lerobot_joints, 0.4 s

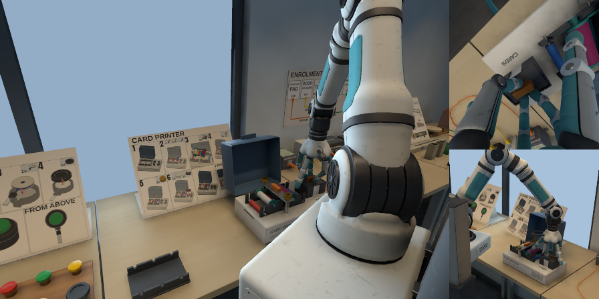R joints 56 23 117 0 41 -37, 318 -380 133, -1 2 -100, 95 -32 -2, 19, tips 0 -18 146, 100 -32 140, 10 14 146, -10 14 146, -98 -32 141. Torso joints 676. Base. Camera -18 434 567, 64 -67 -37, -72 -69 1
{"j1.pos": 55.9, "j2.pos": 23.3, "j3.pos": 117.1, "j4.pos": 0.0, "j5.pos": 40.7, "j6.pos": -37.4, "grip.pos": 12, "thumb_x.pos": 0.0, "thumb_y.pos": -18.2, "thumb_z.pos": 146.4, "index_x.pos": 99.7, "index_y.pos": -32.5, "index_z.pos": 140.1, "middle_x.pos": 10.0, "middle_y.pos": 14.3, "middle_z.pos": 145.5, "ring_x.pos": -10.0, "ring_y.pos": 14.2, "ring_z.pos": 145.6, "little_x.pos": -98.1, "little_y.pos": -32.1, "little_z.pos": 141.2, "t1.pos": 675.7, "forward.pos": 0.0, "left.pos": 0.0, "turn_left.pos": 0.0}

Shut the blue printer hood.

{"j1.pos": 55.8, "j2.pos": 22.2, "j3.pos": 117.0, "j4.pos": 0.0, "j5.pos": 42.0, "j6.pos": -37.4, "grip.pos": 16, "thumb_x.pos": 0.0, "thumb_y.pos": -20.0, "thumb_z.pos": 146.5, "index_x.pos": 109.9, "index_y.pos": -35.5, "index_z.pos": 131.9, "middle_x.pos": 11.6, "middle_y.pos": 15.8, "middle_z.pos": 146.0, "ring_x.pos": -11.6, "ring_y.pos": 15.8, "ring_z.pos": 146.1, "little_x.pos": -108.9, "little_y.pos": -35.4, "little_z.pos": 132.6, "t1.pos": 675.8, "forward.pos": 0.1, "left.pos": 0.0, "turn_left.pos": 0.0}
